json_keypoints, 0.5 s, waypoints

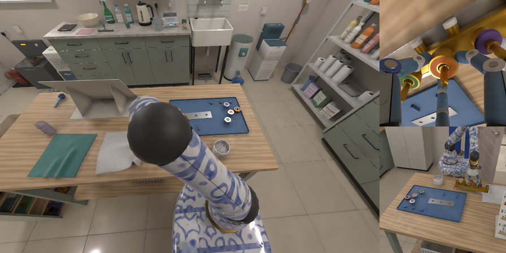R 370 267 949, 0 0 -100, 89 45 0, 40, tips 0 -28 146, 27 15 146, -23 12 146. Base. Head -4 54. Camera 13 146 1587, 59 -4 -81, -7 -100 0
{"arm": {"points": [369.9, 267.2, 1069.3, 342.9, 254.0, 949.3, 396.5, 280.8, 949.3], "thumb": [0.0, -27.9, 145.7], "index": [26.5, 14.5, 146.1], "middle": [-22.5, 12.5, 145.6]}, "base": [0.0, 0.0, 0.000], "head": [-0.070, 0.943]}

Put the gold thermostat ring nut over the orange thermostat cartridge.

{"arm": {"points": [368.2, 269.1, 1069.3, 350.8, 284.1, 949.4, 385.0, 254.9, 949.2], "thumb": [1.0, -19.9, 142.7], "index": [14.0, 7.5, 141.1], "middle": [-14.8, 9.3, 142.7]}}
